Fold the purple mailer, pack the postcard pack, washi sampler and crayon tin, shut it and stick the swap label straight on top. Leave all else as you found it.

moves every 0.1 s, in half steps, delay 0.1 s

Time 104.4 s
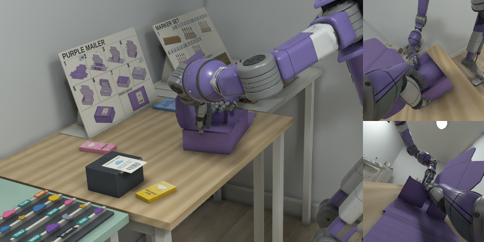C521 R530693734484577439462438431030t548604579i527643597m504654602r483643601e609640790 L510670677502600506465507406025t515474624i521433625m504433625r488432621e542608598

L498526500
L498528499m499498501
hold
Li499498501m499496503
Li500497501
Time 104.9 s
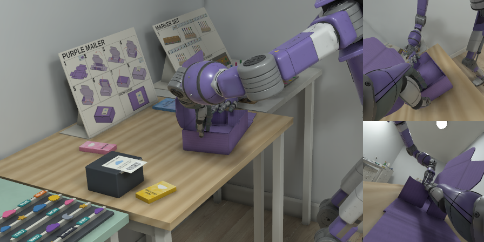C521 R530693735484577439462438432030t548604579i527643597m504654602r482643601e609640790 L509672677502600508465508407023t515474624i521435625m504435623r488432621e542608599

Lm500495504
Li500496501m500494504
Lt500501500i500495501m500492504r500499500
R501516496 L500506498t500507500i500488501m500485504r500494500
R500506490 L500484502t500509500i499485501m499482504r500492500
R499490488 L513474530494500499500i500491500m500482503
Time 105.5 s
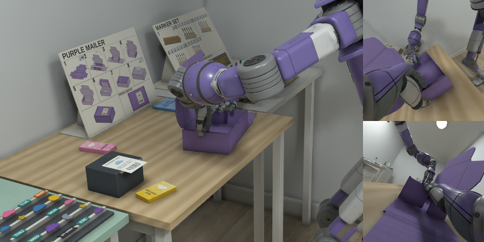C521 R530693734484578439462438431030t548604579i527643597m504654602r482643601e609640790 L509671677502600507465508407030t515476625i521429626m504432624r488430621e543608598

R500472492e498480517 L528476559492500502500i500499500m500498499r500497500
R504452507506498501500t502498502 L538490575492502502500i500503500m500505498
R511440528515498503500 L539500577493502504500m500507498e471496544
R519438545522496505500 L528526559495500503500e479504540
R526442558526494506500 L513556528
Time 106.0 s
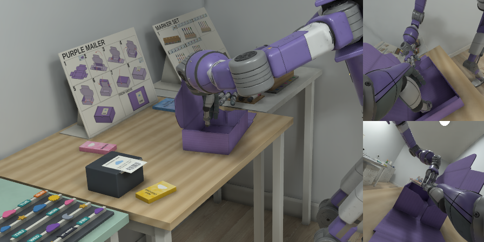C521 R530685734485580442462442428034t553600582i527643597m504654602r480639605e611633797 L516667690501600502464502407045t515483624i521423626m504421626r488424621e537606606

R525454562531496501500 L506576507
R522472557532496495500 L502578500500500500500
R519482555531496493500 L500566498
R521492553530498489500 L500546500
R518494551532498486500 L500534500
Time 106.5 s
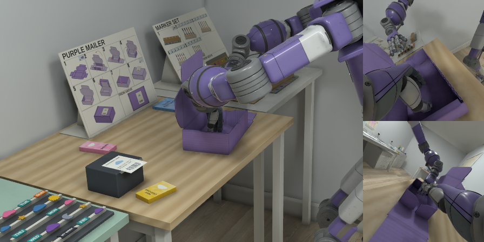C521 R537673751486593466465463414034t553600582i527643597m504654602r480639605e617616808 L518684695500600499464500407044t515483624i521423626m504424625r488424621e537614611

R518496549532498486500 L500530500
R512500534522500491500 L499530496i500499500
R503502514509500496500
L501530494t500498500
R496502501
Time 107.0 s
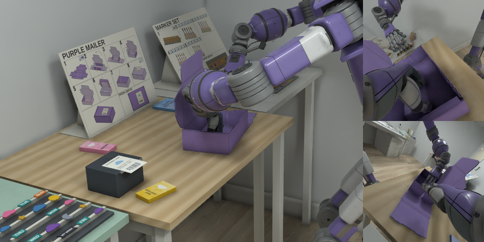C521 R542672763496599490464489407034t553600582i527643597m504654602r480639605e618610810 L518688696500600500464500407044t515484624i521425625m504424625r488424621e538616612

Li499497500
Li499497501
Lt499497501
Rt512489507i497494507m500487511r500498502 Li499497501m500500501
Rt519460524i493481517m499444524r502474516 Lt499496500i499496501
Rt502429538i491470522m501404501r506427513
Rt461410534i492470518m502414464r509410477
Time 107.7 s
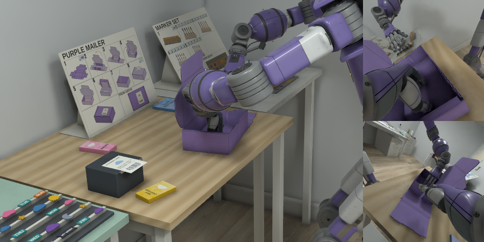C521 R542672763496599490464489407032t565586591i523636606m503631618r481630612e618610810 L518688696500600500464500407044t515484625i521425625m504424625r488424621e538616612

Rt448427516m502453451r507437446 Lt499496500i499496501
Rt461460502r503478452
Rt482483497 Li499495501
Rm500500497r500501494 Lt499495500
R496500499t497505500i500496501 Li498495501
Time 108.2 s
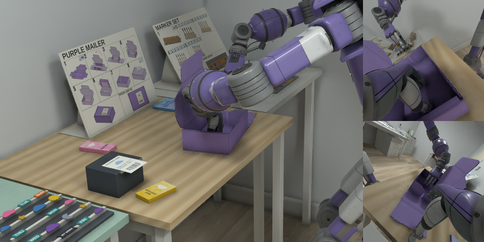C521 R542672763496599490464489407069t518490624i515606624m506543576r490540568e618610810 L518688696500600500464500407044t515484624i521425625m504424625r488424621e538616612

R491500490500500502500t499512501i500491502 Lm500500501
R488500482t500513501i500488501
R485500479499500502500i500486495 Lt499495500i499494501
R483500479499500504500i500489491e487500499
R485500479499500504500i501489484 Le499506504
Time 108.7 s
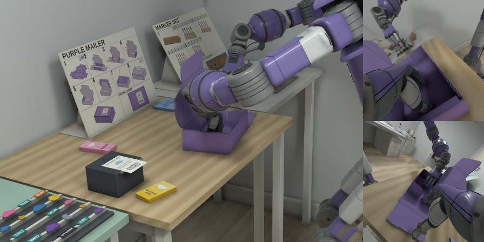C521 R540672760494599490464489407049t515503626i515590624m506544574r490541566e616611810 L518688696500600501464500407044t515483624i521425626m504423625r488424621e538616612

R485498479t500501496i501489487 Lt499495500
R483500481499500502500t500506491i501490493 Lm501500500
R483500481499500504500t500512483i500497498 Li498494500
R485500481501502504500t500511485i500497500
R485500479501502504500t501509491 Li498494500
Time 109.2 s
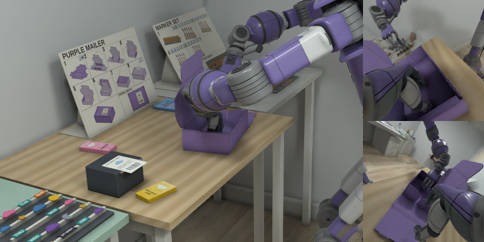C521 R537671755491599489465487407035t516509619i516574608m506544574r490541566e613612809 L518688696500600500464500407044t515483625i521424626m504423625r488424621e537616612

R485500479499500504500t500500503i501495499r500500499
R485500479t500498500i500499500 Li500495501m500501501
R483500481499500504500t500502498i500499500
R483500481t501512494i501492497m500500498r500500499
R485500479501500504500t500501499i500501500m501500500 Lt498495499
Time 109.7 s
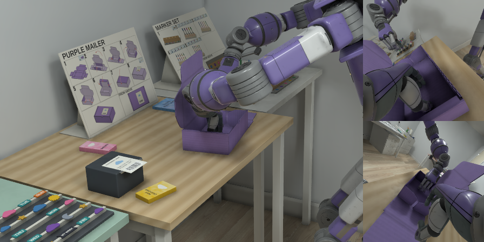C521 R533671748487599489465485408025t516518608i517571608m506544574r490541566e610614807 L518688696500600500464500407044t515483625i520423625m505423625r488424621e537616612

R485500479t500499500m500500501r500500501
R485500481499500502500t500498501m500500501 Lm499501500
R485500481499500504500
R485502481499500504500 Li501495501
R485502479499500502500
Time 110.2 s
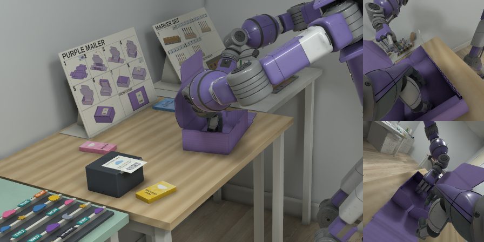C521 R529670743484598489465484408021t516522606i517571608m506544574r490540566e606616805 L518688696500600501464501407044t515483624i520423625m504424625r488424621e537616612

R485500479499502502500
R486506483501502504500
R491526488500500502500 Lt497494500
R494544491e492514492
R494550493 Li501496500
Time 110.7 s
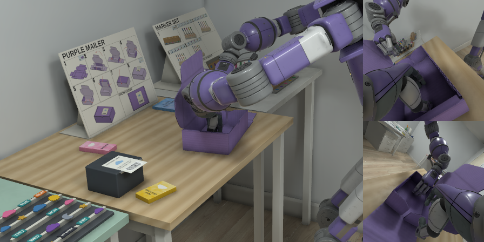C521 R526671738481598489465483408021t516522606i517572608m506544574r490541566e603618803 L518688696500600501465501406044t516483624i521423625m504424625r488424621e537616612

R493542489
R489528480 Lm500500501
R485516471
R483506465 Lt496495500m500499501
R490500476
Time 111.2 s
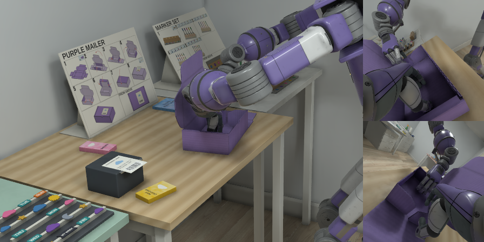C521 R524681734481598489465483408021t516522606i517572608m506544574r490541566e599623800 L518688696500600500465500406044t516483624i521423625m504424625r488424621e537616612

R504492509 Li500497501
R517480537
R524460542 Li500498501
R527450543500500498500
R532468558498500492500 Lt495495499
